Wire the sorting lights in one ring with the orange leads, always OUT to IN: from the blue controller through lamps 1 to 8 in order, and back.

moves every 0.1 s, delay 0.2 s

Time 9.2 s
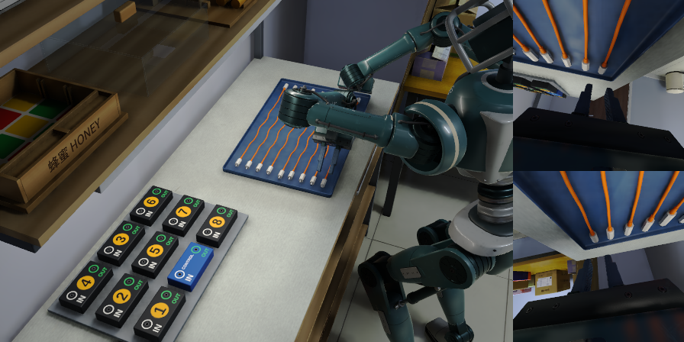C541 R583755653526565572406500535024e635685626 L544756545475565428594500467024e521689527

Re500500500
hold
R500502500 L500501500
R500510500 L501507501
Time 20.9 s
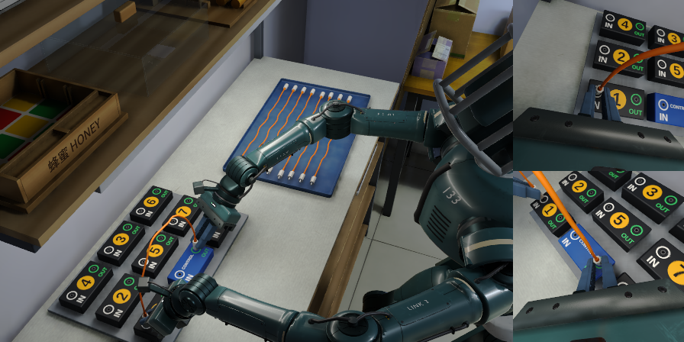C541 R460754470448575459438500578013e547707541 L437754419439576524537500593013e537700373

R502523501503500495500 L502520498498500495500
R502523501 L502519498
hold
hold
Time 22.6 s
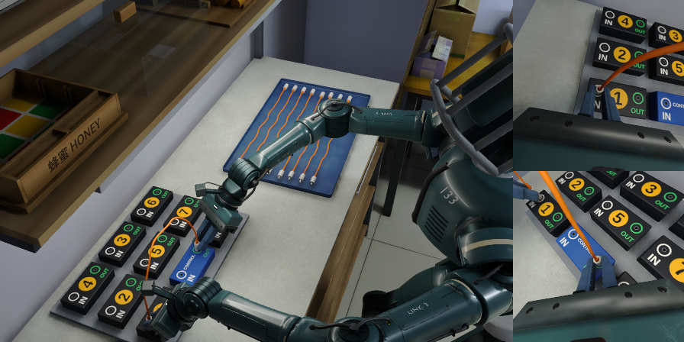C541 R462756470448576461439499579013e547706542 L440755418439576524537500593013e539700369

R518501491 L514502494
R515502492 L511503495
R508504495 L504504498
R503506497 L499506500
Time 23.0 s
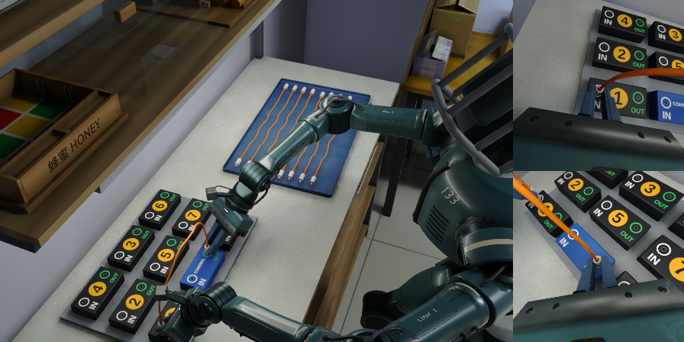C541 R468756467448576461439499579013e548705545 L447755415439576524537500593013e543699363

R502508497 L498509500
R502510497 L498510500e499500503
R502507497 L499508500
R502504497 L499505500
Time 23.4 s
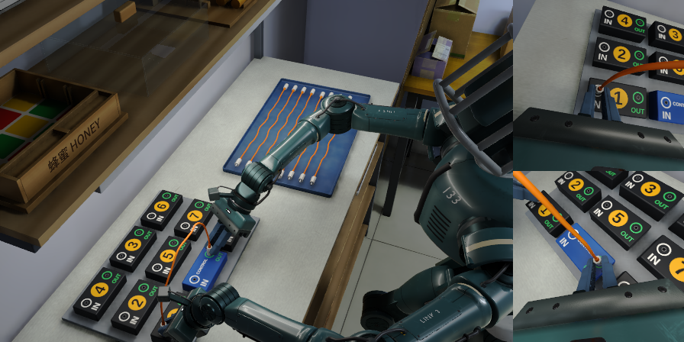C541 R469756467448576460439499579013e548706545 L447755415440576524537500593013e543699363

R502502497 L499503500
R502500497 L498501500
hold
L498500500
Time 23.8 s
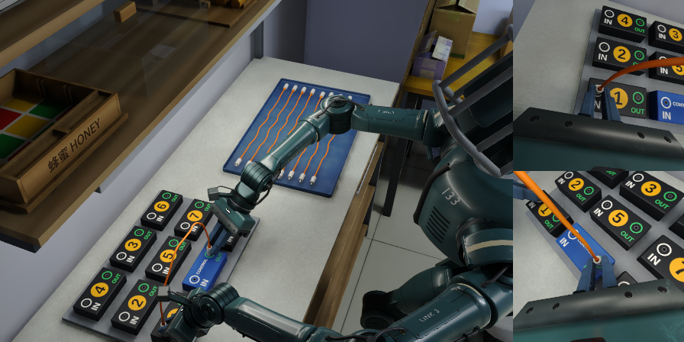C541 R469756467449576460438499579013e548706545 L447755415440576524537500593013e543698363

hold
hold
hold
R502500497500499499511 L498500500500500500511
hold
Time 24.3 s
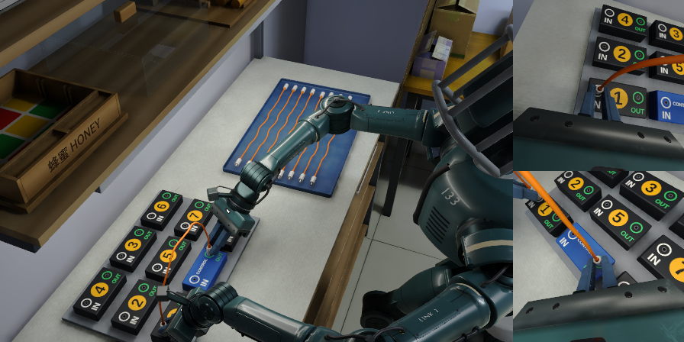C541 R469756467449577461438499579013e548706545 L447755415441577524537500593013e543698363

hold
L500501501
R504491503 L504491499
R509475507e505482514 L511476496
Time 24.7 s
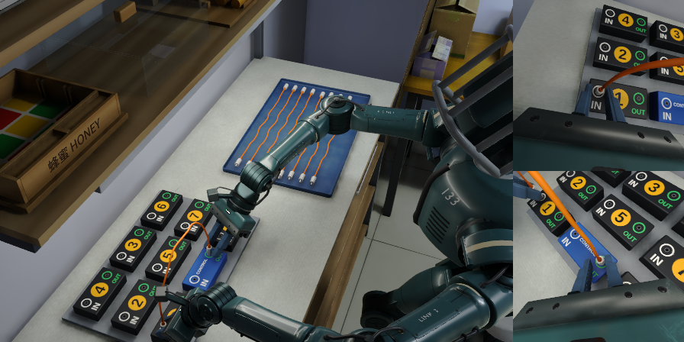C541 R470756466450577460438500578024e548706544 L447755415441577524537500593024e543698364

R510461508 L512461495
R506455504 L507455498
R502455501499500500500 L501455500500500500500
R500454500 L499455500
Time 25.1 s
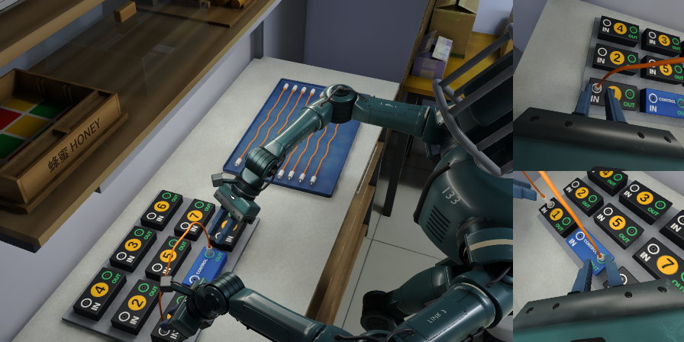C541 R473744469450577460438500578024e549700548 L451744413440577524537500593024e545694360

R500453500 L500453500
R500453499 L500453500
R500459500 L500459500
R500467500 L499467500
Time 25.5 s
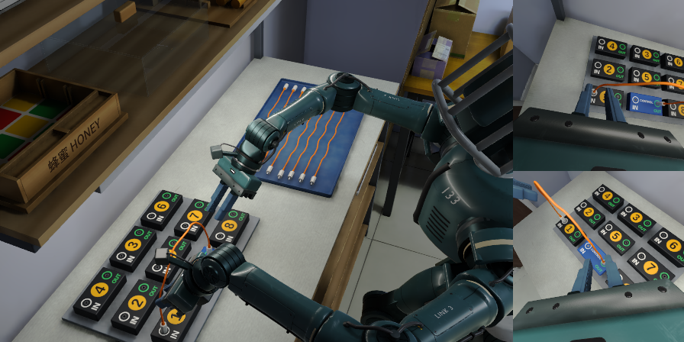C541 R473727469450576460438500578024e550691549 L451726413440577524537499593024e547687360

R500478500 L499479500
L499491500
R499498500 L500498501
hold
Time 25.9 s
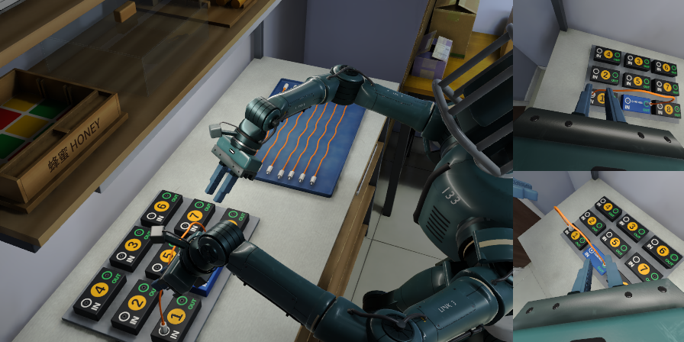C541 R473712469450577460438500578024e551684547 L451712413441577524537499593024e547682362

L500500500
Le501496500 B500499498
B501496493
B502492486
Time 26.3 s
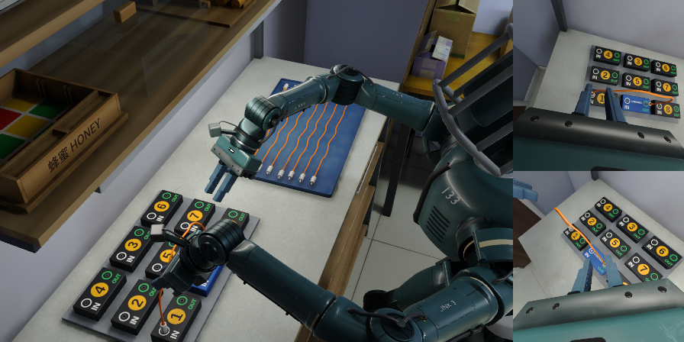C541 R473712469450577460438500578024e551684547 L451712414441577524537499593024e547682362

R500501501 B503487477
B504482469
B505478463
B505475457
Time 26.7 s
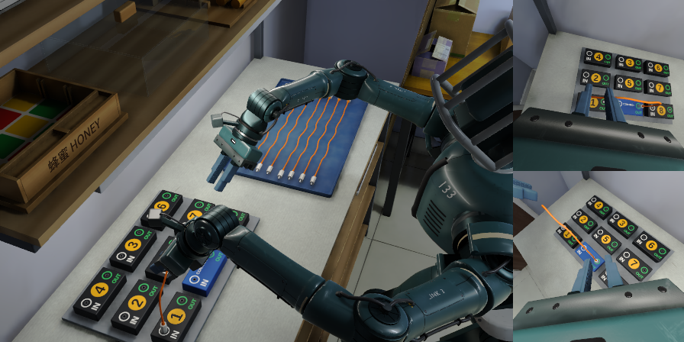C541 R473712481448577463442500581024e554684553 L448712426442577527542499591024e543681368

B505472450
B506469445
B507466441
B507464437
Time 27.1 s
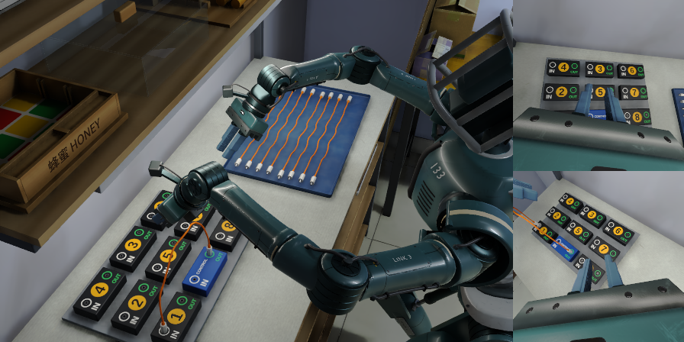C541 R477712513443577470453500588024e565684572 L444712462446577535553499585024e531681390

B507463434
B507462433
B507461432
B507460431
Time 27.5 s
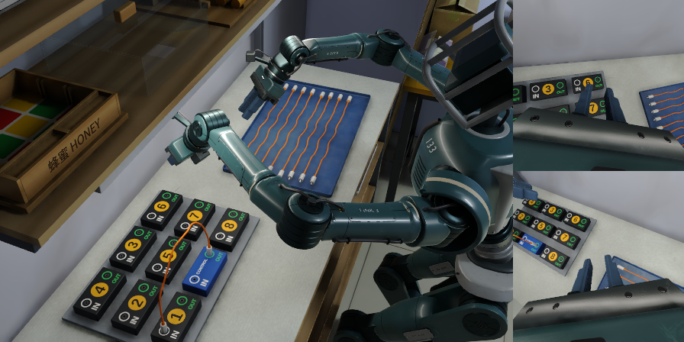C541 R488712556439577481471500596024e586684597 L447712512454577544568499573024e519681424

B507461431
B507462434
B507464437
B506466440
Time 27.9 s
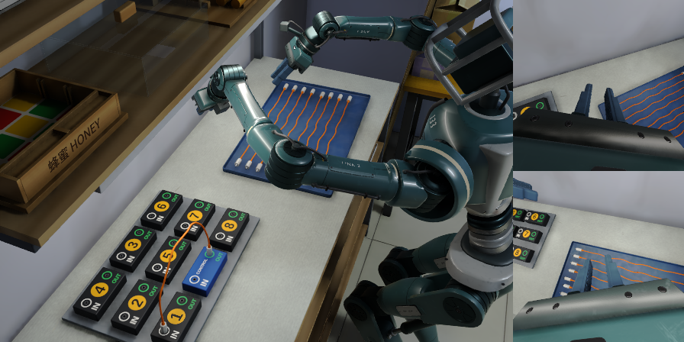C541 R510712599436577494491500600024e614684619 L461712565463577552582500558024e513681464

B506469445
B506471450
B505474455
B504478462
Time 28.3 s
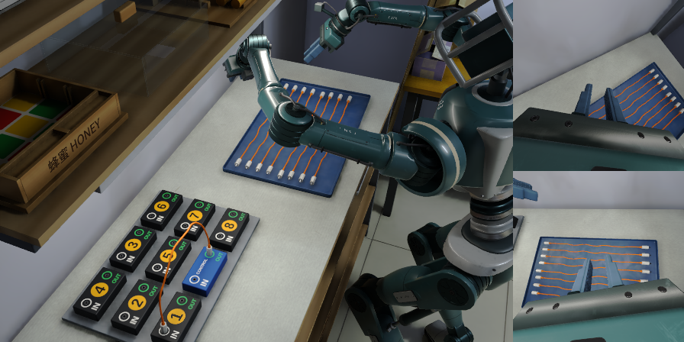C541 R535712631436577505508500600024e642684634 L481712606473577558590499543024e515681499

B504483469
B503487476
B502491484
B501495492
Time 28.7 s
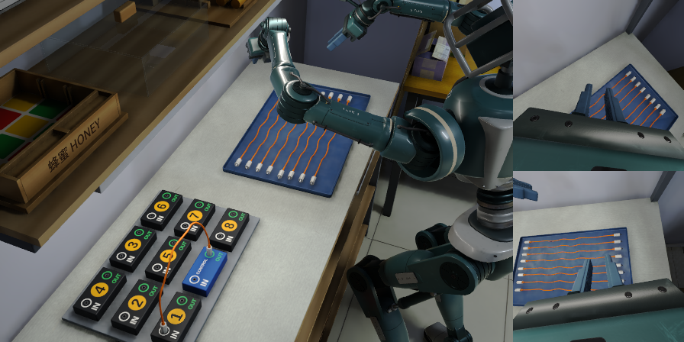C541 R554712649437577512519500598024e662684641 L497712630479577561594500533024e520681522

hold
hold
hold
hold
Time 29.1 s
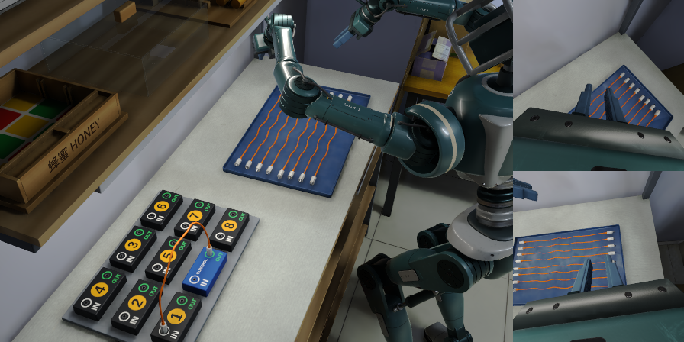C541 R557712653437577513521500598024e667684642 L500712634481577561595499531024e522681528

R501502500500499499500 L502502497499500500500
R503510497503496494500 L509511482494502500500
R505520495506492489500 L517520466488504501500
R506524494507490486500 L520523458486505501500
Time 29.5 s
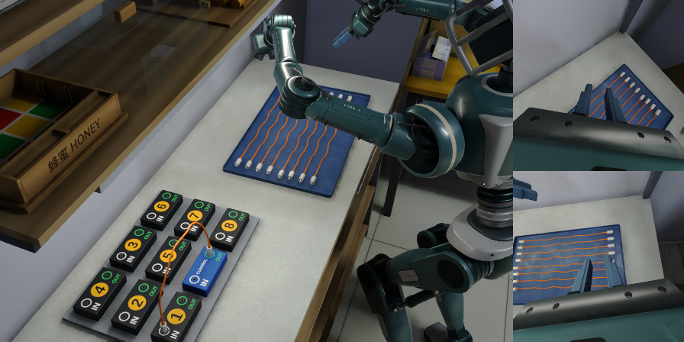C541 R558713652438577513520499598024e667684642 L501712633481578560595500530024e522681527

R506524495507489486500 L520524458485505500500
R507523496507489486500 L520524459484505500500
R507522496507490486500 L519522460485505500500
R507521497507490486500 L518521461485505501500e499499487
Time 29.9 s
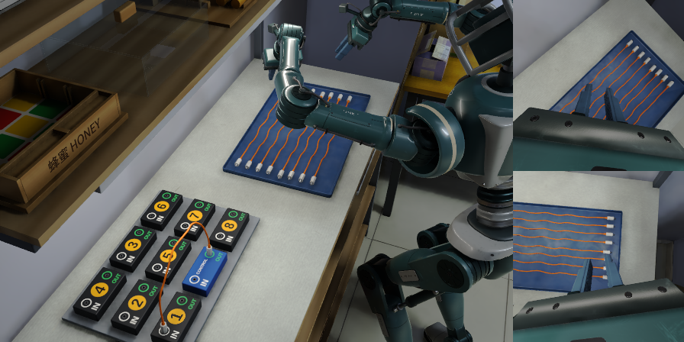C541 R560723650452586514504486599024e663685641 L510722616484588544597506523024e520682518

R506520497507490486500 L517521462484505501500e500497491
R507519498507490486500 L517520464484505500500
R507518498507490486500 L516519465485505500500
R506518498507490486500 L515518466485504500500
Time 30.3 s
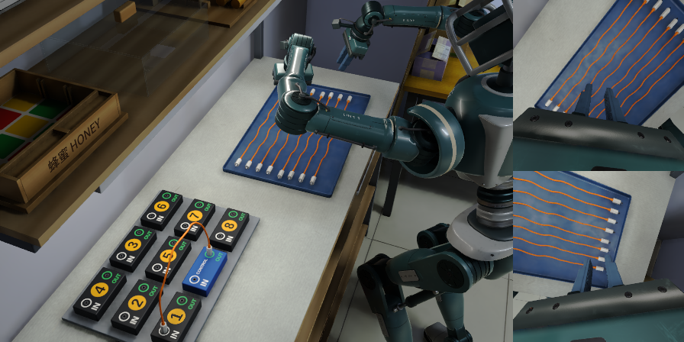C541 R563731649466592518488477596024e658685638 L517730602485595528598511516024e519682512

R506517499507490486500 L514517467485504500500
R506516499507490486500 L513516469485505500500
R506515500507490486500 L512516469485505501500
R506514500507490486500 L512514471485505501500
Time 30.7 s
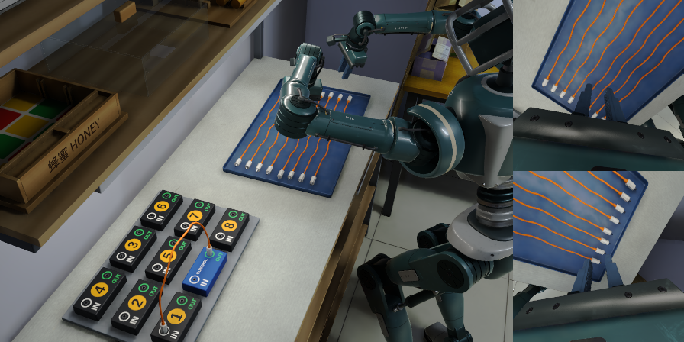C541 R566739649484595525466470589024e652686635 L524739586487599505599513505024e519683510

R506513501507490486500 L511513472485505500500e501498505
R506512501507489486500 L510512473484505500500
R506512501507490486500 L509511474485505501500
R506511502507490486500 L509511476485505501500
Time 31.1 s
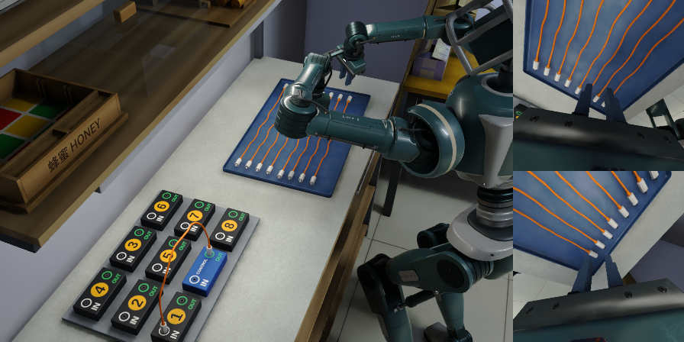C541 R568745649498594535447470579024e646687632 L530745574486598484599513495024e519684510

R505510502507490486500 L507510477485504500500
R505509502507490486500 L507509478485504500500
R505508503507490486500 L506508479485505501500
R505507504507490486500 L505507481485505501500
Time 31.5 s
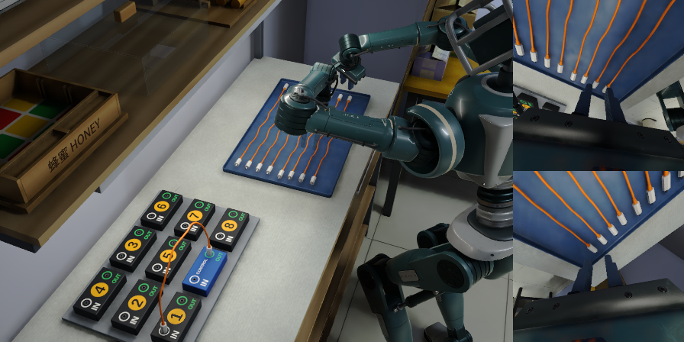C541 R571750650511588546430474566024e640688628 L533749564484592464598511486024e519684514

R505507504507490486500 L504507482485505500500
R504506504507490486500 L503506483485505500500
R504505504507489486500 L503505485486505501500
R504504504507490486500 L502504486486504501500
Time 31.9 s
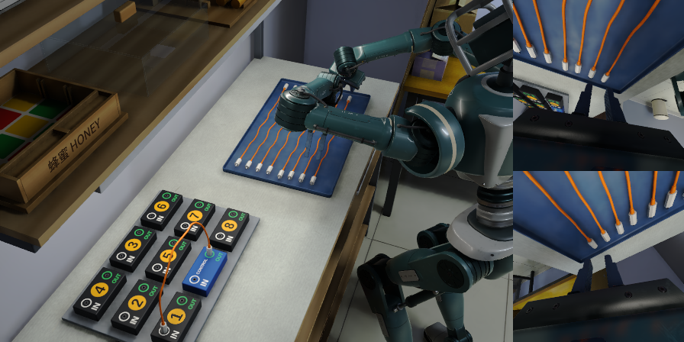C541 R573752652519581556418482554024e636690623 L535752557481583448597508477024e519685519

R504504505507490487500 L501503487486504500500e503502515
R503503504505492489500 L500502490488504500500e504500515
R502502504504494492500 L500501493491503501500e503502512
R502502504502497495500 L500502494495502500500e501504505
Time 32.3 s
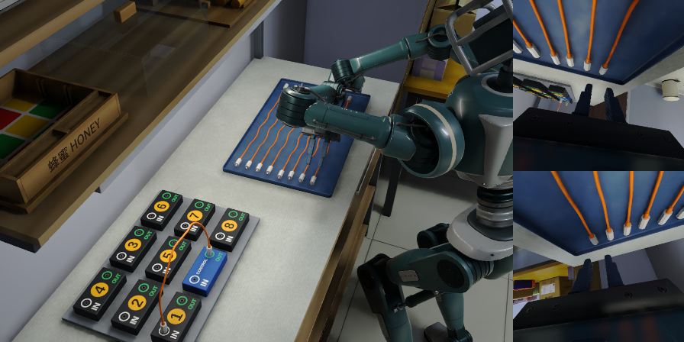C541 R574755654525568569408496538024e632692620 L536754550476569432595502469024e520687525

R502502504 L500503494e499502498
R502502503 L500502495500500500500
hold
hold
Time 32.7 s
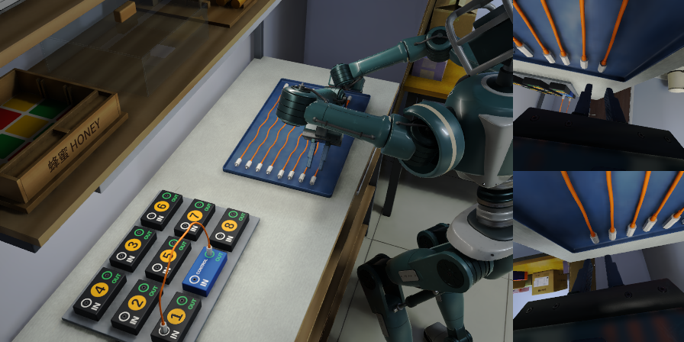C541 R575755655527564572406500534024e631693619 L537755548475564428594500466024e520687527

hold
R500515501500499500500e501512502 L500515501
R501529501e499524502 L500529501
R501530501e498524501 L500529501
R500519500e500516499 L500519501
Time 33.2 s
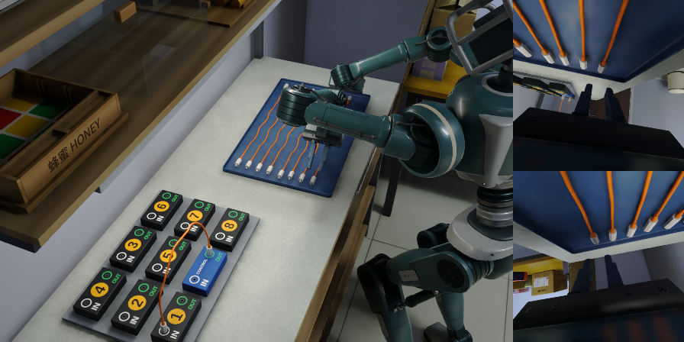C541 R575757656526564572406500534024e632695620 L537757547474565428594500467024e520688527

R500510499e499512500 L500510500
R500507499e501509501 L500506500
Re501504501 L500503500
hold
